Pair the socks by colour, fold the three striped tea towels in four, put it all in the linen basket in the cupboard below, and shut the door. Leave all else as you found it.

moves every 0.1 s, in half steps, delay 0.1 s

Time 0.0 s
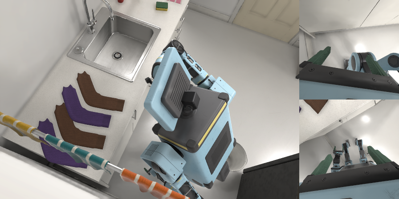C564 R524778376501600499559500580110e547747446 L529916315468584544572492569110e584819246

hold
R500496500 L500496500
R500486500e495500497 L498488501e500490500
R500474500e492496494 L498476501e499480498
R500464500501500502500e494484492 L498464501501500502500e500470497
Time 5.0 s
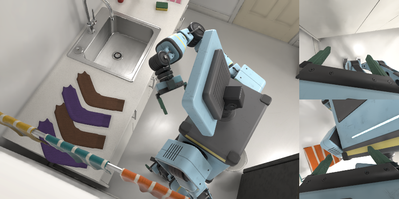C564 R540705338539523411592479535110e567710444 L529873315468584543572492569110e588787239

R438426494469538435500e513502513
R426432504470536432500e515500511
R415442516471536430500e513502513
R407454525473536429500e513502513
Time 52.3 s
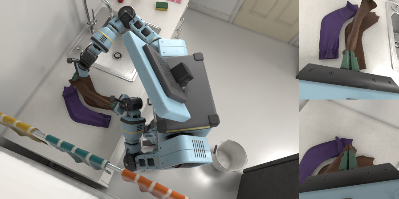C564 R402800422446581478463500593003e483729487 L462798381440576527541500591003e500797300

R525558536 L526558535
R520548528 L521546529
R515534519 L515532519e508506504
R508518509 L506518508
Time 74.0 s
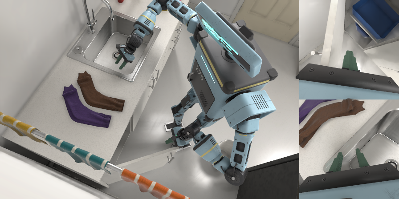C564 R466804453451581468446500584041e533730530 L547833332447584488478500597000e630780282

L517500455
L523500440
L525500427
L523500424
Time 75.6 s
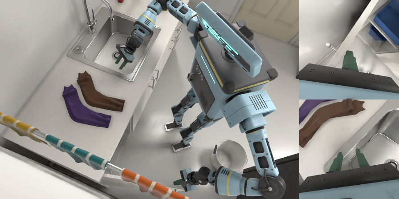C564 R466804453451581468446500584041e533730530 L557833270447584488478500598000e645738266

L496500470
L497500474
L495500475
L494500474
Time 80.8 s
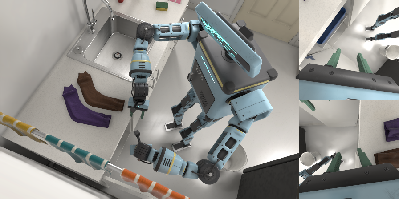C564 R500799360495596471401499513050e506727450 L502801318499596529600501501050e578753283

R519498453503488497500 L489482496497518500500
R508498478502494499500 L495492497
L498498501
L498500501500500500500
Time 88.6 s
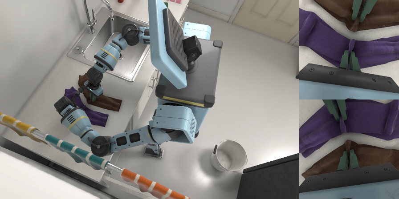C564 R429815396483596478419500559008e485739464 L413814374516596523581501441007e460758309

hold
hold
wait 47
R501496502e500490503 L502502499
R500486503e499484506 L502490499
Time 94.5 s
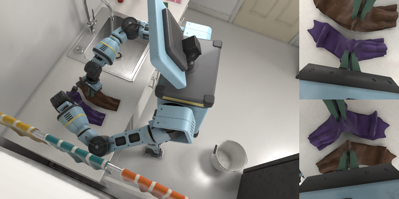C564 R429799397483596478420500559008e486729468 L412798374516596523581500441007e458751308

R502492499 L501492502
L500498500
R500502500
hold
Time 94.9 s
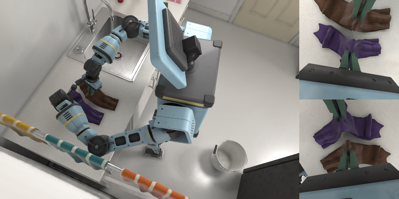C564 R429797397483596478420500559008e485728468 L412796374516596523581500441007e458750308

hold
hold
L500504500
R500504500
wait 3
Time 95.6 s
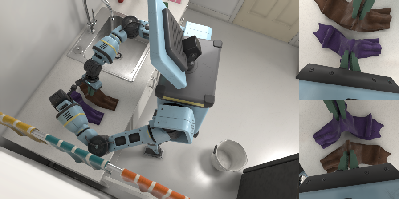C564 R429797397484596478420500559008e486728468 L412797374516596523581500441007e458751308

hold
R501476502501498502500 L500478500500498503500
R501450504504498505500 L498452501502494506500
R500426510506498508500 L497426503503492510500
R500416513506496508500e509444514 L497418503503490510500e494462484
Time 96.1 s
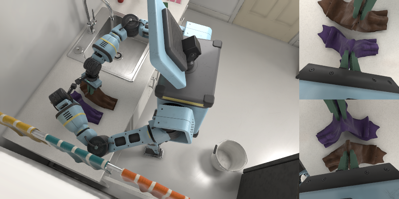C564 R429790398481596479419497558008e486723469 L412790375513596524582503443007e458747306

R498414517505496509500e510442515 L494418505503490510500
R498424520506496511500e511450517 L494426505505490509500
R496438524508496509500e511460517 L494440508506490511500
R495448525508496509500 L492448509505488512500
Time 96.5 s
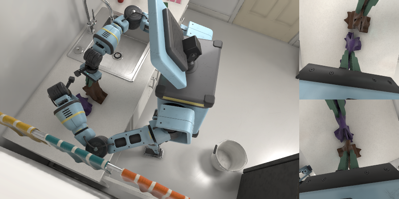C564 R429772402475595483418488556008e488711473 L411772376503596528586512450007e457740303

R488458533507494512500 L487458516504486515500
R479468541510494515500 L479468525507484518500
R466474554511494517500 L471476540507484518500
R454476564511492517500 L462476552507482521500
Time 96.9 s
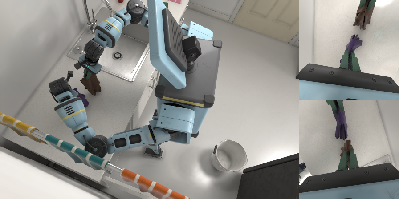C564 R425764409466593488417476551007e491707478 L407764380488594531588524460007e456738305

R442480571511492520500 L457480561507482521500
R438484572511492520500e511496520 L454484564507482521500
R439490568511494517500e508498516 L452488561507484521500
R442492561508496516500e505504512 L451492556507484518500
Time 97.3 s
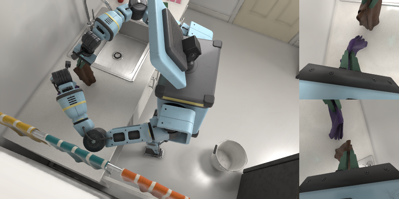C564 R413760425454589493419461543007e493706482 L398760393470590533588539473006e454735315

R442502558507496515500 L450504552506486516500
R441500557507496518500 L445500553507490518500
R441508554506498516500 L444508551506490516500
R441510548504500515500 L444510549504490515500
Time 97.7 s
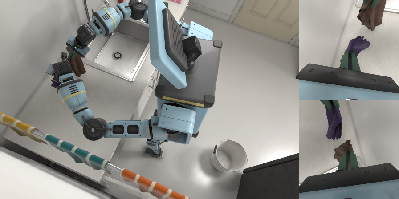C564 R400760438445583496422450538007e493711484 L386760405457584533585550483006e453735328

R451508538505498512500 L454508538505492512500
R468510524502498509500 L468510527503496510500
R489518509 L488520510502498506500
R507530499e502506506 L507532499
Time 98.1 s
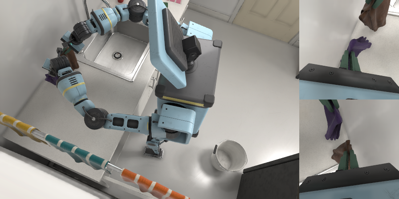C564 R391762445438579497426443536007e492715484 L378762413449579533581557488006e453736336

R519546492e505508512 L520546489
R527554488e504514515 L527554488
R533560486 L531560485
R533552486 L535552486
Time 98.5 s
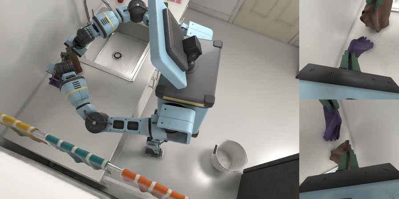C564 R396773443438579497426443536007e493717487 L382773411448579533581557489006e454743329

R538550484 L540552485e507528461
R543550483 L541550484e507526461
R546550483 L544548482
R546548480 L546548480
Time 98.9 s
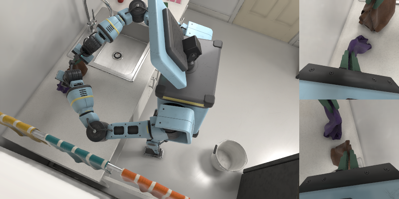C564 R404784439438578497426443536007e495721490 L391784407448579533581558489006e456750320

R546546480 L546546480
R547546482 L547546482
R547546482499500496500e501514504 L547546482499500496500
R549546481499498493500 L549544481498500494500
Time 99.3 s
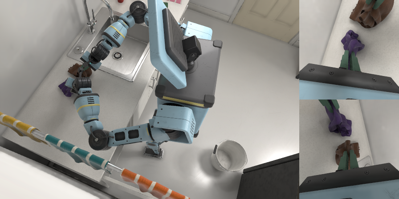C564 R415794435438579497426443537007e496725492 L401794403448579533581557489006e459756313

R547544479499498493500 L549542481498502491500
R549542481498498491500 L550542479498502491500
R552542481498498491500 L550542479496502493500
R550540482498498491500 L550542479498502494500
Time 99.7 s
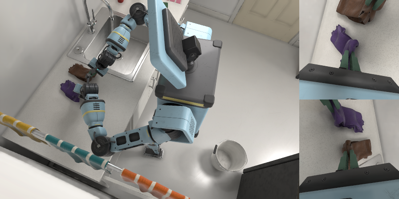C564 R425803431443582496422448536007e496730493 L412803398454583532584552487006e462761307

R540532483 L540530483499500496500
R527522488499498496500 L527520488499500496500
R513510494 L513510494
R504504499 L504504499
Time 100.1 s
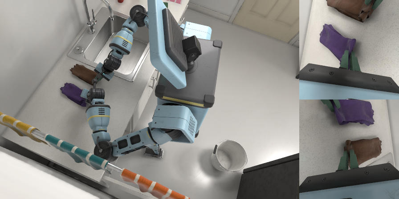C564 R433809428446584494420452536007e496732493 L420809395456584531586549486006e464764303

hold
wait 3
R500498500
Re497492497 L497498500
hold
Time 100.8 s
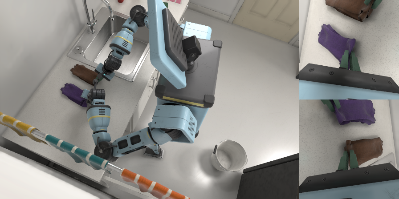C564 R433809428447584494420452536007e496732493 L420809395457585531586549486006e464764303

L500498500
hold
R500498500
hold
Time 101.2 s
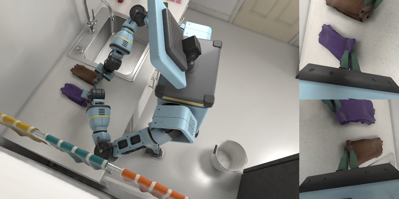C564 R433809428447584494420452536007e496731493 L420809395457584531586549486006e464763303

hold
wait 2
R507512496 L507510496
R513520494500500500510 L513520494499500498510
R511516494 L509516495
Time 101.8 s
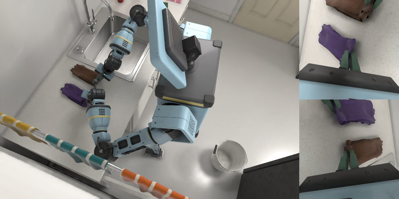C564 R434810427447584494420452536008e496733493 L421810395457585531586549486006e465764303

hold
hold
hold
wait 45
R500500500500500500517 L500500500500500500517
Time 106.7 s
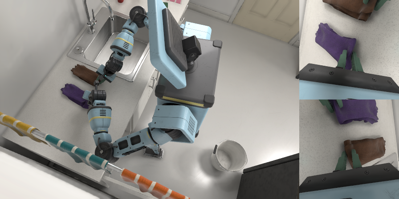C564 R435812427447584494420452536017e496734493 L422812394457585531586549485016e465765303

hold
hold
hold
R503496500500500500505 L504496499500500500506
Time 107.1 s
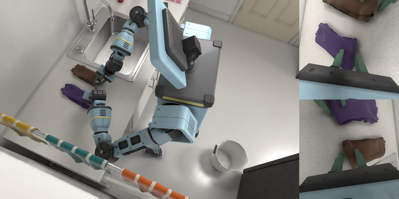C564 R435812427447584494420452536034e496734493 L422812394457585531586549485033e465765303

R518478493 L518478493
R534458488500500500506 L533460486501500502505e499480477
R541450484 L540450483
R538454484 L538452484
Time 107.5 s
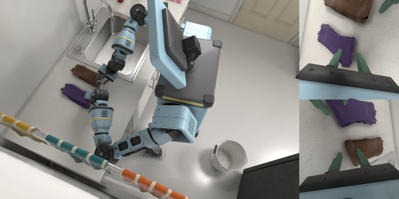C564 R441804424446584494420452536045e497729494 L428804392456584531586550486044e465761299

R524474491 L524472491
R506490498
hold
L498500501
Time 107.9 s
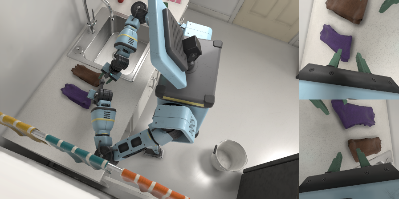C564 R444800423447584494420452536045e497727495 L431800391457584531586549486044e465760297

hold
B499500504
B498499510
B496498518
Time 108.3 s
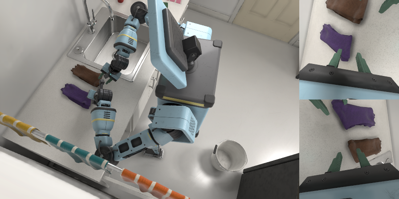C564 R444800422447584493419452535045e496727494 L431800389456585531586549487044e466760296

B495498525
B493498532
B492497539
B491496546
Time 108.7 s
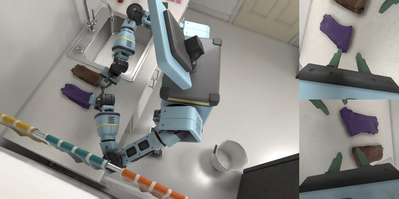C564 R444800412448584488417452527045e489727489 L434800378454584526587549495044e478760289

B490495551
B488495557
B487495563
B487494567
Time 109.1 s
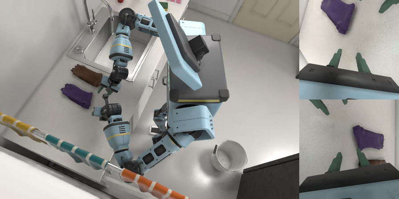C564 R447800394450584479413452512045e478727478 L443800359450584518586549510044e502760279

B486494571
B485493574
B484493577
B484493580
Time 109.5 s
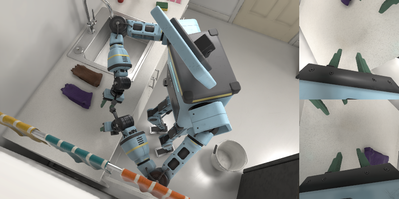C564 R455800372456584469413452492045e467727460 L459800337447584506582549529044e534760272

B484493582
B484492583
B483492583
B483493583
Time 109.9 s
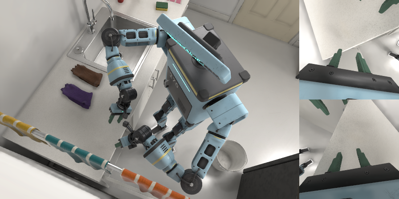C564 R470800350466584459417452471045e459727438 L482800317447584493572549549044e572760273

R501500502 B484493582
B484493580
B484493577
B485493575
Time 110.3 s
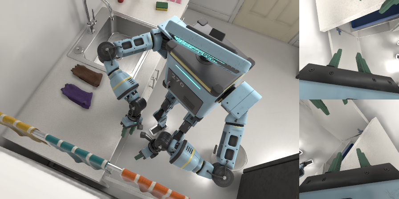C564 R489800332477584452427452451045e457727416 L509800304450584480558549565044e607760283

B486493571
B487494567
B488495562
B488495558
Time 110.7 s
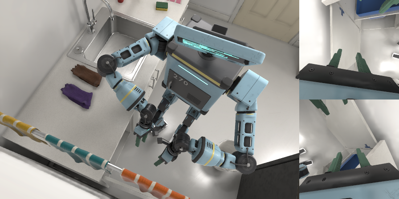C564 R508800322487584448439452437045e459727397 L534800298455584470543549575044e633760298

B489496552
B491496546
B492497539
B493497532
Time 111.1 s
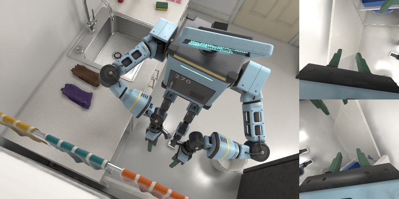C564 R523800317495584446448452429045e464727384 L551800297460584464532549581044e650760311

B495498525
B497499519
B498499511
hold
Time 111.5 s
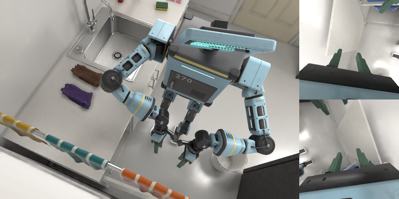C564 R529800316498584446453452426045e466727379 L559800298462584462527549583044e656760317

hold
hold
hold
R500496500 L500496500
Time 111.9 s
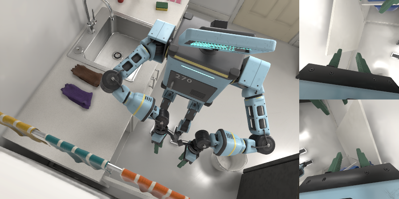C564 R529800316498584446453452426045e466727379 L558800298463584462527549583044e656760317

R498476504 L500476503
R497452505502500499500 L502452506503500500500
R495426507502498499500 L504426507
R495408509503498497500 L503410510503500500500
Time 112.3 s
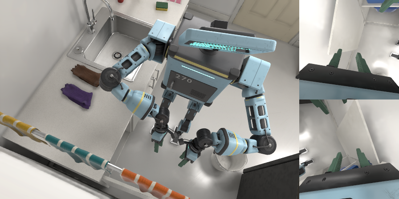C564 R528791317499585447453453426045e464722381 L559791299462585463527548583044e656756316

R492400512503498497500e483436527 L502400512504500502500
R493400514502498496500e487436529 L502400512506500501500
R493400511 L503400510506500501500
R493400511503498497500 L502400512
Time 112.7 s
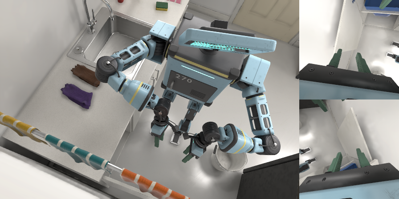C564 R526768319501585448452455425045e461708387 L559768301461586466526546585044e653746312

R493402511503498497500 L503402510503500500500
R493400511503498497500 L503402510504500502500
R493400511503498497500e497452528 L503400510506500501500
R493398511e500452528 L503400510506500501503
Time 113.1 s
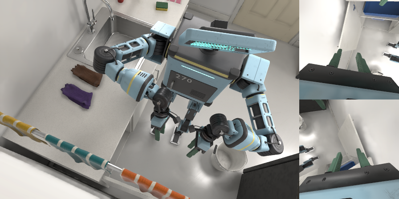C564 R525747321504587450453458423045e460699393 L560746304461586469526543586044e649735310

R492400512500498497500e502460524 L502400512e487424497
R493400511502498496500e503464523 L502400512503500500500e493414501
R493402511503498497500e508464516 L503402510503500500500e497414505
R493400511503498497503e511464514 L502400509504500502500e496412511
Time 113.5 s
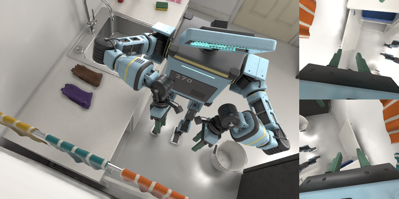C564 R523724324507587451453460422045e461690398 L561724306460587471526541587048e647717310

R493400511e513466513 L502402509504500502500e500410518
R493400511502498499500e517464512 L502400512504500502500e495416522
R493400511503498497500e520464509 L503400513504500502500e493418526
R492402509e524464507 L503402510506500501500e489424527
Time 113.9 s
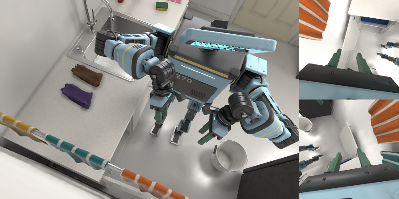C564 R521702326509588453453462420048e464682401 L561702309460588474526538589047e646698314

R492402509500498497500e526464507 L502400509e488422533
R493404511500498497500 L502404509503500500500e491422539
R495424509 L502422509e496438537
R498448507502500499500 L502448506501500502500e493462524
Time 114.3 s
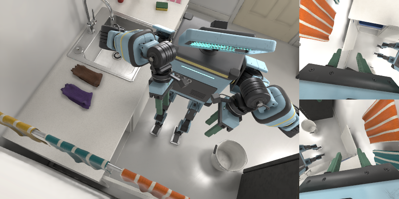C564 R520682328511588454453464419048e470675402 L562682310460588476526536590047e644682322

R500474503 L501474502
R497494497
L499500498
R500500500
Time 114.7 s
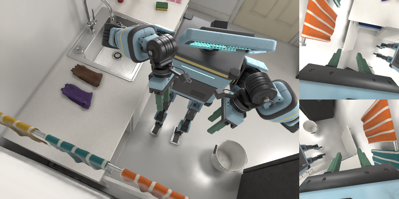C564 R520679328512588455453465419048e472673402 L562679311459588477526536590047e643680323

hold
hold
hold
L500502500
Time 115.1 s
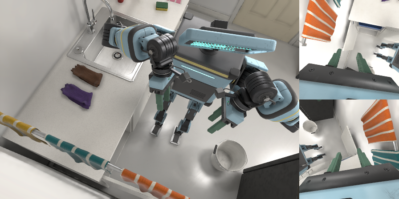C564 R520679329512588454453464419048e472673402 L562679311459588476526536590047e643680323

hold
hold
hold
B503500500
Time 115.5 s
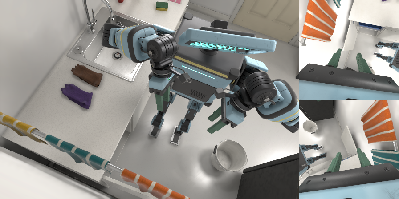C564 R520679329512588454453464419048e472673402 L562679311459588476526536590047e643680323

B512499500
B526498501
B539497501
B549497501
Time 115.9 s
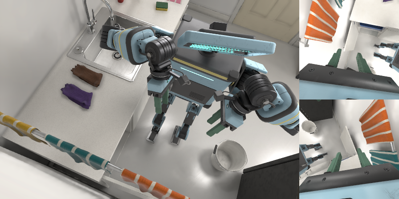C564 R516678321512588454453464419048e467673393 L558678303459588476525537590047e639680315

B556496502
B561496502
B561496502
B558496501
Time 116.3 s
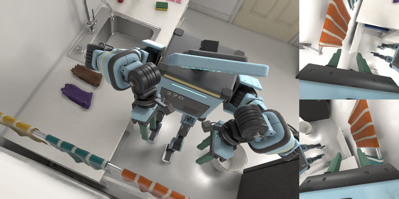C564 R504679296512588454454464419048e456673369 L547679279459588476525536590047e628680292

B553496501
B545497501
B534498501
B522499501
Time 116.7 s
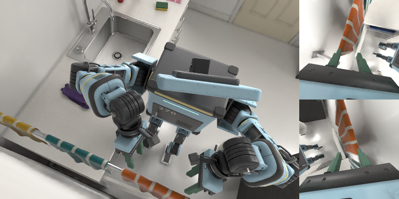C564 R495679276512588455454465418048e447673350 L537679259459588476525536590047e619680274

hold
hold
hold
hold
